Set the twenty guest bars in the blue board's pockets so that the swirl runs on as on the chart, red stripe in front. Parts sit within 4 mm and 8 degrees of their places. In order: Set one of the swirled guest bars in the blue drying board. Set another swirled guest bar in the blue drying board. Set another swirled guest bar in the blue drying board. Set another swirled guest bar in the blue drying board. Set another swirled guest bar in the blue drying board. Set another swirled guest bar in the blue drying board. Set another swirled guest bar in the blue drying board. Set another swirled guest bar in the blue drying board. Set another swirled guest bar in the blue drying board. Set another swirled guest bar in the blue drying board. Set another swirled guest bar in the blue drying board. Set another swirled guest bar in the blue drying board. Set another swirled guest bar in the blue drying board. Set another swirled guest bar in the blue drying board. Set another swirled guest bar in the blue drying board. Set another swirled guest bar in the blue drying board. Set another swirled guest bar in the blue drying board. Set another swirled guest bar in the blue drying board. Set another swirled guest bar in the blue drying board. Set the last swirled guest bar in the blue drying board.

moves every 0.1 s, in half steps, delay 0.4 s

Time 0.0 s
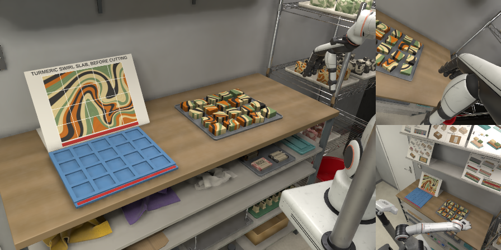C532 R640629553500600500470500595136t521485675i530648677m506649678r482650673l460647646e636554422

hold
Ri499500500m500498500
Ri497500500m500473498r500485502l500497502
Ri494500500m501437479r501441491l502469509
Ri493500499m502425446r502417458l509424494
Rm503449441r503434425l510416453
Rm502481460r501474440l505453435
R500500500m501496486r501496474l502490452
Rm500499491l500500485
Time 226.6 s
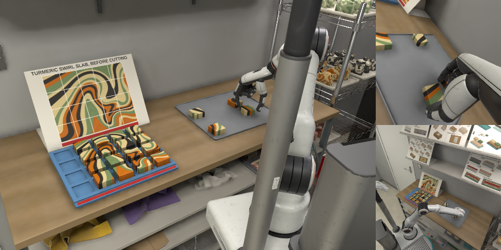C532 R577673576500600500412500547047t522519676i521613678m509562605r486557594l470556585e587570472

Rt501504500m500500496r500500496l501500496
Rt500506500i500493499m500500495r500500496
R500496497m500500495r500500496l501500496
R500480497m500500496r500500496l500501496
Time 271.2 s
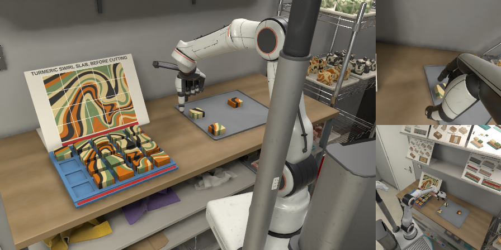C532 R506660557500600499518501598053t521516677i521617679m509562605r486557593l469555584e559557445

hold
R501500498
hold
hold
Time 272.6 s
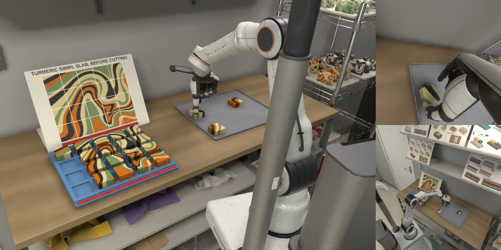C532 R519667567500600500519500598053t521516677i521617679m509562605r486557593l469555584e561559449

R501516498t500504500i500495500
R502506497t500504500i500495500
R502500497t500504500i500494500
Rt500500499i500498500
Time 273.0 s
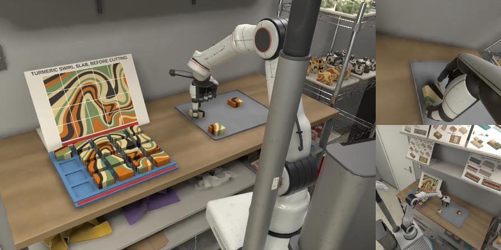C532 R519674566500600499520501598049t521518677i521614679m509562605r486557593l469555584e559560452

Rt500504499i500495499m500500499r500501499l501500499
Rt500507499i501491498m500500495r500500496l501501496
R501496498i501492499r500500496
R501478498t501509499i501492499m500500495r500500496l501501496
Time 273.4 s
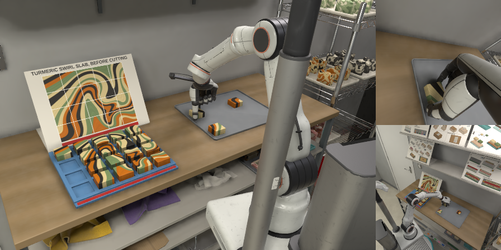C532 R519675566500600500520500598044t521521677i521611679m509562605r486557593l469555584e559560453

R500458497m500500496r500500496l501501497
R486440485501494498500m500500496r500501496l501501497
R467434470500486500500t500508500m500500496r500501496l500501497
R444448451500476500500m500500496r500501496l500501497
R428470436500470500500m500500496r500501496l500501497
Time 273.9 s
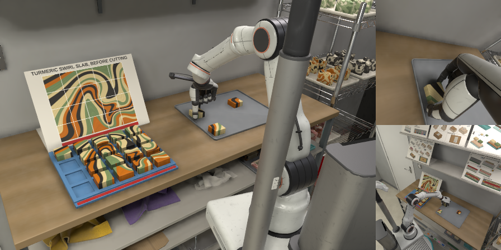C532 R519673566500600500520500598043t522521676i521609678m509562599r486557588l470557579e560559451

R421486428500468500500m500500496r500501497l500501497
R421490428499468502500m500501497r499501497
R420496427496466502500
R421498428497466500500m500501499r499502499
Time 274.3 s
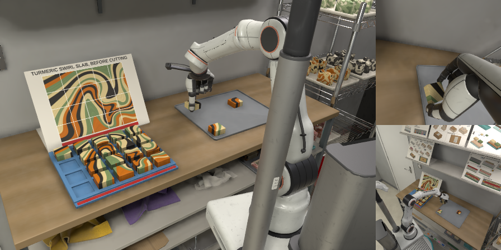C532 R509661558500600500507499600043t521521677i521609678m509562593r486558583l470558575e562556442

R418500426499466502500
R420500427498466503500
R420498427498466503500
R420498427498466503500
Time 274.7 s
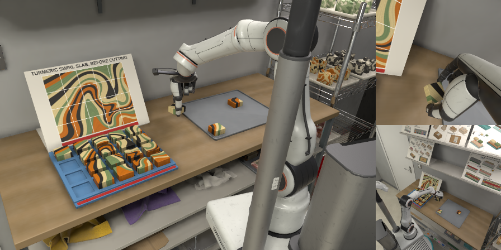C532 R492660543501600501482500598044t521521677i521609678m509563590r486559580l469559573e562555436

R421498426498466503500
R420500427498468503500
R420498427498468503500
R421498428499466502500
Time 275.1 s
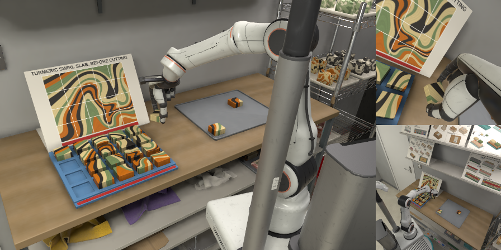C532 R474660527501600501458500591044t521521677i521609678m509564589r485560580l469559573e561555434

R421498428499466502500
R420500427498466503500
R418498429498468503500
R418498429498468503500
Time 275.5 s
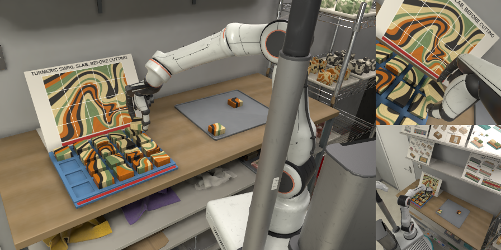C532 R458660513501600501439500580044t521521677i521609678m509564589r485560580l469559573e559555433

R420498427498466503500
R421498428498466503500
R418500429498466503500
R420504430498468503500
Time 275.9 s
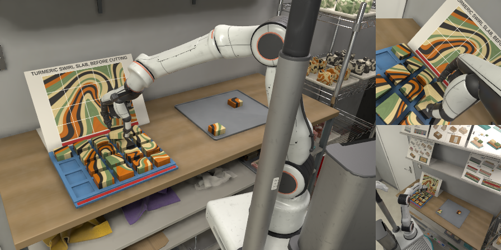C532 R438660495501600501420500559044t521521677i521609678m509564589r485560580l469559573e551557434

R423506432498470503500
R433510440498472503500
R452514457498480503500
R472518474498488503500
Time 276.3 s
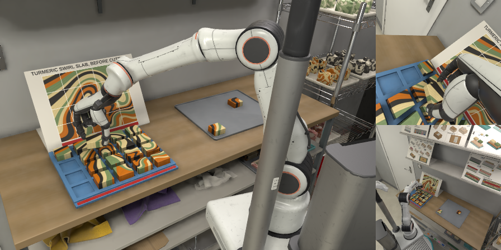C532 R420660480501600501407501537044t521521677i521609678m509564589r485560580l469559573e541561435

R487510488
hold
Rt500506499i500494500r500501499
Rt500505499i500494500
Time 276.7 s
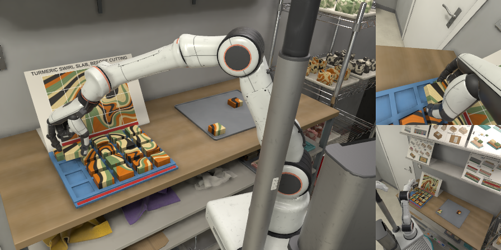C532 R407663469501600501402501520044t521521677i521609678m509564589r485560580l469559573e533565436

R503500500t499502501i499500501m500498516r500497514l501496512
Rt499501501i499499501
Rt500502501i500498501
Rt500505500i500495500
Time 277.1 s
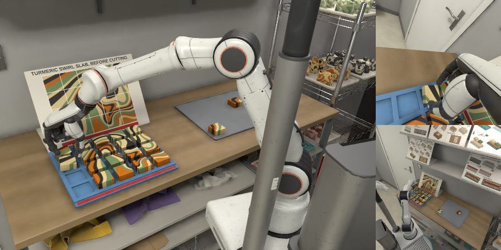C532 R406664468500600500402500519031t522530676i522600677m509564589r485560580l469559573e532565436

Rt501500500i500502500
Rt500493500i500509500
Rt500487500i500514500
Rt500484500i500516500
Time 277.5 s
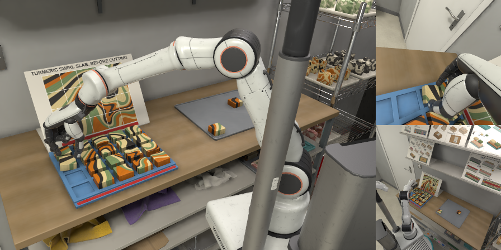C532 R406664468500600500402500519024t521534677i522597678m509561605r486557594l470555584e532565436

Rt500488500i500512500
hold
hold
R503498500500508500500
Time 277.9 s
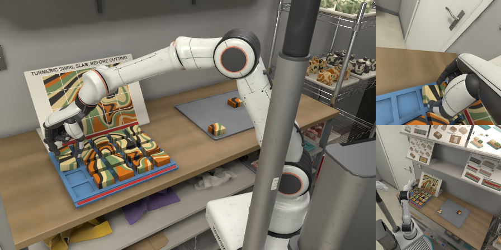C532 R406664468500600500402500519038t521525677i522608678m509562605r486557594l470555585e532565436

R503498500500518500500
R501498498500528500500
R501498498500536500500
R501498498502540501500
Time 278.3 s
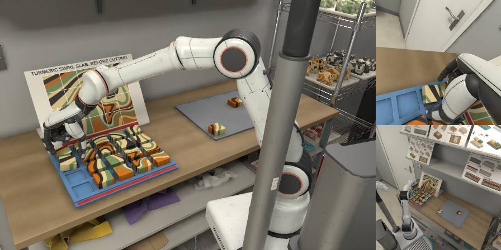C532 R406664468500600500402500519052t521516677i522617678m509562605r486557594l470555585e532565436

R500498500503544500500
R500498500503548500500
R499498502503552500500
R500498500501556498500
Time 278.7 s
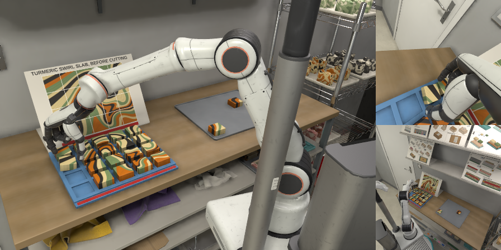C532 R406664468500600499407500538052t521516677i522617678m509562605r486557594l470555585e533565434

R499498502502558497500
R499500502504556498500
R500500500503556500500
R502500501501556498500
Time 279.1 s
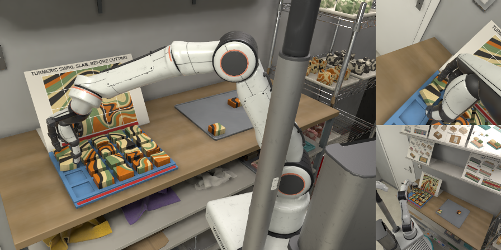C532 R406664468499600499427500568052t521516677i522617678m509562605r486557594l470555585e530566430

R500500503501556496500
R500500500501556496500
R500500500501556498500
R500500500501554498500
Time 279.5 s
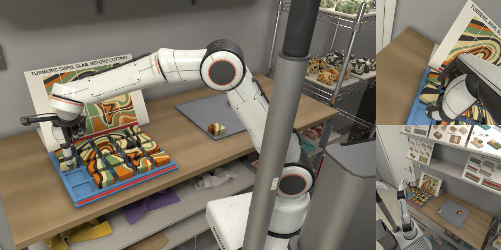C532 R405664468499600500463500593052t521516677i522617678m509562605r486557594l470555585e522571428

R500502500500548497500
R500502500500540497500
R502502501500528497500
R503500500500516497500
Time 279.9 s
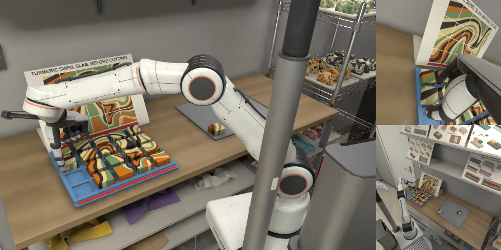C532 R405664469499600500511500599052t521516677i522617678m509562605r486557594l470555585e508584427

hold
hold
R503500500500500500500
hold
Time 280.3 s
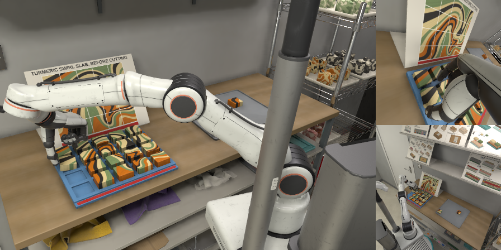C532 R405665469500600501537500593052t521516677i522617678m509562605r486557594l470555585e500594427

hold
hold
hold
R504498501
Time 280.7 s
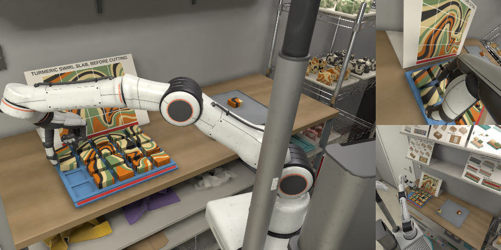C532 R405665469500600500538500592052t521516677i522617678m509562605r486557594l470555585e500594427

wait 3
Rt500503500i500499500
Rt500507500i500496500m500500498r500500498l501501498
R504498501498500503500t500501500i500498500m499500500r501500500l501500500
R510500500495498514500t500499500m500500501r500500501
R514502501492496521500r500500501l500500501
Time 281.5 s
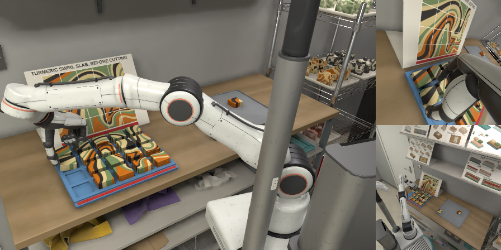C532 R405665469500600500538500592052t521516677i522617678m509562605r486557594l470555585e500594427

R517500500490496523500
R513508500492498517500
R505518496
R500526497
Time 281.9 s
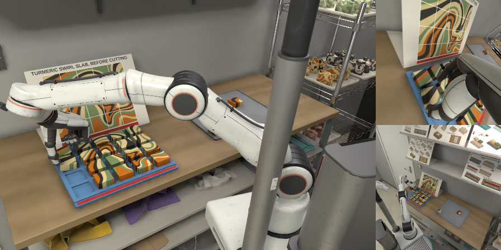C532 R406666469492600497536506593048t521519677i522615678m509562605r486557594l470555585e506586428

R497526498
R500520497t500505500i499495500
R501512498
R501508498t500505500i500495500
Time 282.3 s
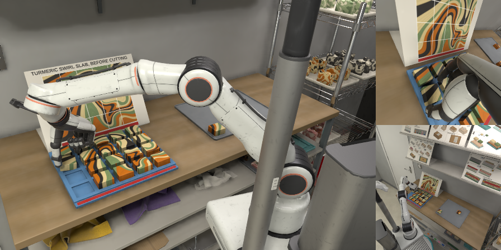C532 R406669469485599493535512593049t521519677i522615678m509562606r486557594l470556585e511581429

Rt500499500i500494500
Ri500499500
Rt501504499i501496499m500500499r500500499l500500499
Rt501509499i501493499m500500496r500500496l501500496
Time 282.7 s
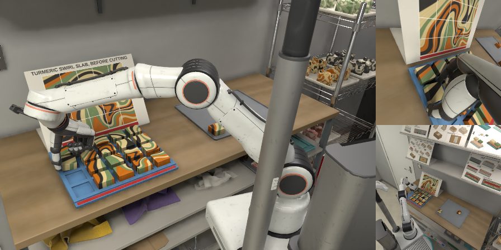C532 R406672469485599494535511593044t521521677i521612678m509562606r486557594l470556585e509582428

Rm500499495r500500496l501501496
Ri501492500m500500495r500500496l501501496
R504498498m500500495r500500496l501501496
R504484498m500500496r500501496
R501470498501496496500t500508499i500492499m500500496r500501496l500501497
